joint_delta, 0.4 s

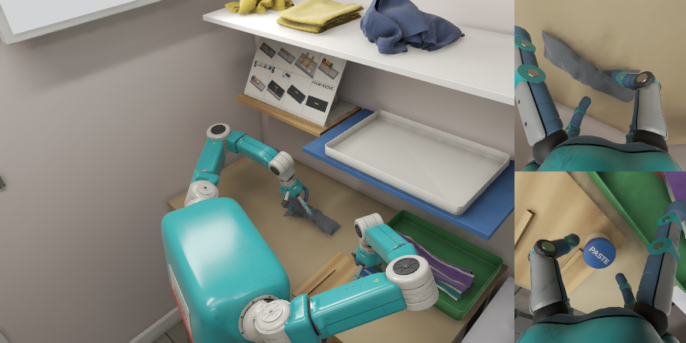R joints 109 47 -97 106 -82 66 -28, 463 -110 75, 12 4 -99, 28 -96 0, 77, tips 0 -45 123, 94 0 111, 0 45 123, -95 0 110. L joints 77 79 -63 131 -99 81 -106, 421 270 95, 28 -2 -96, -96 -4 -28, 47, tips 0 30 123, 96 0 108, 0 -30 123, -92 0 112. Torso joints 304. Base. Camera -167 -798 1153, 30 75 -59, 90 -43 -8

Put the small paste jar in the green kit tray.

R482498484524439465541501t500500500i503500497m500500500r498500498 L500500500500500500500501t500500500i500500500m500500500r496500496 B500500500
